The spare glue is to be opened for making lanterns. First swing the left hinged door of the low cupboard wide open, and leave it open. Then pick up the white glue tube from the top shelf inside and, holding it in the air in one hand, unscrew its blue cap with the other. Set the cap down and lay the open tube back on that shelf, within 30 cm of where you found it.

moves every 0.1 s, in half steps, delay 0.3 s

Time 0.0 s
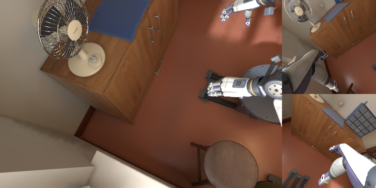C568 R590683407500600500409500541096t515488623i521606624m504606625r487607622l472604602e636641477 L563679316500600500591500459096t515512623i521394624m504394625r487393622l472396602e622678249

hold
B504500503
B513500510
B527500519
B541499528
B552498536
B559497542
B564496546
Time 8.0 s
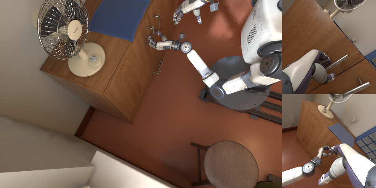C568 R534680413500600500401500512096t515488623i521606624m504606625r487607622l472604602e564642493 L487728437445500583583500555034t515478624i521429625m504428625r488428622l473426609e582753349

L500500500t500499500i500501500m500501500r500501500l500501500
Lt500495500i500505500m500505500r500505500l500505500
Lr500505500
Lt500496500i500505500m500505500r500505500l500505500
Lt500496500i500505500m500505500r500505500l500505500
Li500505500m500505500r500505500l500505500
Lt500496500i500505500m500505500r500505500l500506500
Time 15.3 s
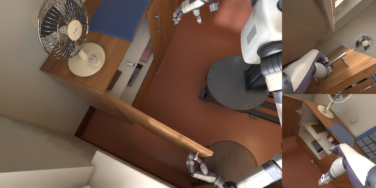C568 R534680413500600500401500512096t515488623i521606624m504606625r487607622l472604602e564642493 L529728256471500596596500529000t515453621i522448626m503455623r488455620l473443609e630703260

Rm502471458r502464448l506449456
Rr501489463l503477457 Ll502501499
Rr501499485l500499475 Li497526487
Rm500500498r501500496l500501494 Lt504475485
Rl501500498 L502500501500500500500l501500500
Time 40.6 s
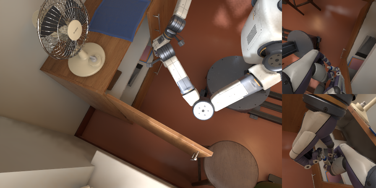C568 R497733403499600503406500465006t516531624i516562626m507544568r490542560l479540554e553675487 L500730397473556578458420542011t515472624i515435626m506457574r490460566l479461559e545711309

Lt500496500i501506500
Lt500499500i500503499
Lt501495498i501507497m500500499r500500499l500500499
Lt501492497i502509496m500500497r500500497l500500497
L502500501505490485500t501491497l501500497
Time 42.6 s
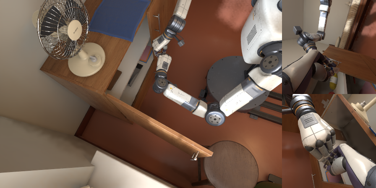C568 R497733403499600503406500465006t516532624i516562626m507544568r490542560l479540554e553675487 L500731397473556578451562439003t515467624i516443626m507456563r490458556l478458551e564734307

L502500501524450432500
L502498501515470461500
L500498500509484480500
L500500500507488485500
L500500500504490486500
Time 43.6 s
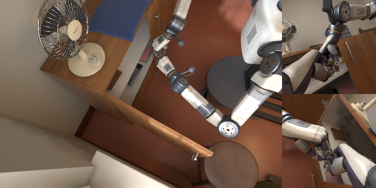C568 R497733403499600503406500465006t516532624i516562626m507544568r490542560l479540554e553675487 L500731397473556578548578461003t515467624i516443626m507455563r490458556l478458551e579735291

L503498503506492487500e439392464
L497502492504488486500
L494508489503486484500
L499504497510482474500
L500502500514472460500
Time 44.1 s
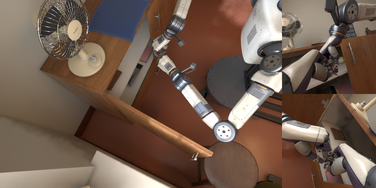C568 R497733403499600503406500465007t515531624i516561626m507544568r490542560l479540554e553675487 L500730398473555579559574468003t515467624i516443626m507455563r490458556l478458551e568717282

L501502498510474463500
L502500495505486480500
L501498494501496494500
L502498496
hold
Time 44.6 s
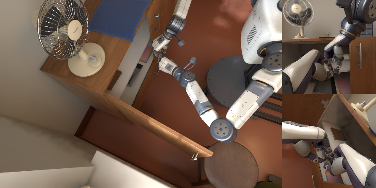C568 R497733403499600503406500465006t516531624i516561626m507544568r490542560l479540554e553675487 L500730396472556578580559486003t516467624i516443626m507455563r490458556l478458551e562703280

hold
hold
L505492489
L508484477e513478480
L503478464496500498500
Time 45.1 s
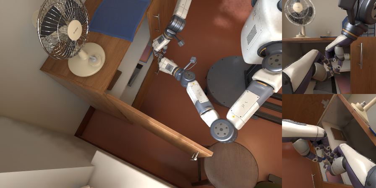C568 R497733403499600503406500465006t516531624i516561626m507544568r490542560l479540554e553675487 L500730396473556578580558486003t516467624i516443626m507455563r490458556l478458551e562703280

L493484462491500496500
L474496466481498494500
L458510472475498491500
R496502500503494503500 L447516476471498491500
R489504500506488507500 L445520475469498491500
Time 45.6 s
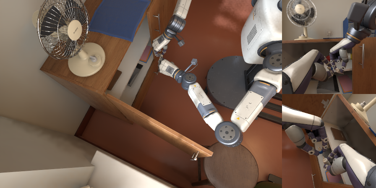C568 R497733403499600503406500465006t516531624i516561626m507544568r490542560l479540554e553675487 L500727389473559576581556484003t516467624i516443626m507455563r490458556l478458551e565697275

R484508497509484509500 L444520477467496490500
R482510496510480511500 L443520476468496488500
R477512496512476512500 L443520476468496488500e457404547
R475512497513472515500 L443520475467496490500e456408559
R473512497515470516500 L443520476467496490500e457406571
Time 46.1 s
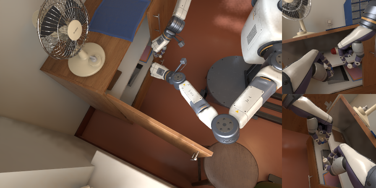C568 R494735403493599508410497456006t516531624i516561626m507544568r490542560l479540554e553675486 L486733382478580556586543473003t516467624i516443626m507455563r490458556l478458551e555677280

R473514497517468516500 L443522476467496490500
R473514497517470516500 L443522476467496490500
R475514497515470516500 L443522476467496490500e465432596
R477512498513474515500 L445520482471496491500e471454588
R478512499512476512500 L448520488475498491500e475484570
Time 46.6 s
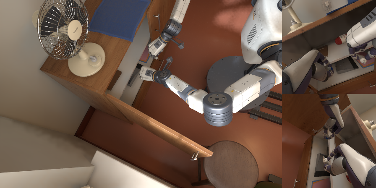C568 R487738403478596517425494434006t516531624i516561626m507544568r490542560l479540554e552675484 L472739375485594532590526466003t516467624i516443626m507455563r490458556l478458551e545655298

R481510498511480509500 L453518492479498493500e478504554
R479510497511478509500 L449522497481498494500e474522552
R474512499512478512500 L441524504480498495500e473538549
R464516501511476514500 L434526514483498494500e470566541
R447522505513474515500 L431528526489498495500e474590534
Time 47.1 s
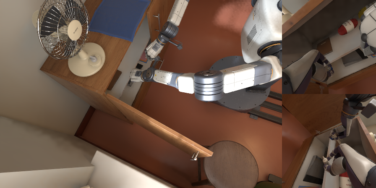C568 R481740402464591521441496420006t516531624i516561626m507544568r490542560l479540554e551675482 L459743371491599512592513464003t516467624i516443626m507455563r490458556l478458551e539651315

R431528508512476512500 L432528533495500498500e476600539
R418528511509482509500 L438526536e483598543
R418526516505492504500 L447522531
R427522515 L459522523
R440518512 L468520518
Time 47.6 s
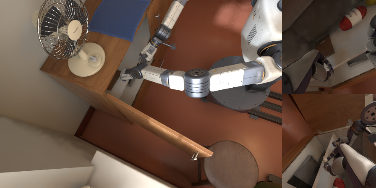C568 R469745403452585522457499410006t516531624i516561626m507544568r490542560l479540554e549676478 L444749376494600503593506463003t516467624i516443626m507455563r490458556l478458551e533667323

R454512510 L479520512
R469508506 L489514506
R485504504 L495506502
hold
hold
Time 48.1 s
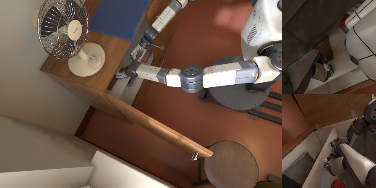C568 R453750407451584522459499409006t516531624i516561626m507544568r490542560l479540554e547682467 L436755381494600503593507463003t516467624i516443626m507455563r490458556l478458551e532683335

R498500499 Lt500494499i501507498r500499500
R496500498 Lt500497499i500503499
R494502499 Lt500501500i500499500r500501500
R494504499 Lt500503500i500497500r500501500
R492506499 Lt500505500i499496500
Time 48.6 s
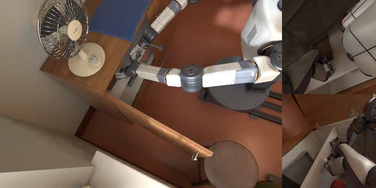C568 R452750407450584522459499409006t516531624i516561626m507544568r490542560l479540554e547683466 L436755381493600503593507463003t515467624i516443626m507455563r490457556l478458551e532684336

R490506498 L501498498t500510500i499489499m500501504r500500503l500501503
R490508498502498501500 L502486496t500511500i499491499r500501503
R487510499 L507468494500498500500i500495500m500502505r500501507l501502506
R487510501 L522458486t500499500m500500506l501501503
R488508501 L542460471l500500503
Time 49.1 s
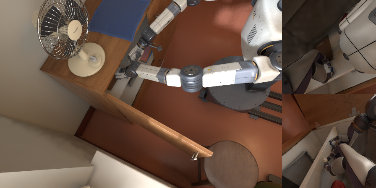C568 R450751406450584522459500409006t516531624i516561626m507544568r490542560l479540554e546685463 L436755381494600503593507463014t515474624i515434625m507456565r490458558l478459552e532684336

R490508502 L562468455t500496501m500499504r500500502l500500502e519432405
R491508500 L577470447r500500502e528448390
R493508501 L584470446m499500502r500500502e537458389
R496506500 L581468447l501500501
R497506503 L577470451
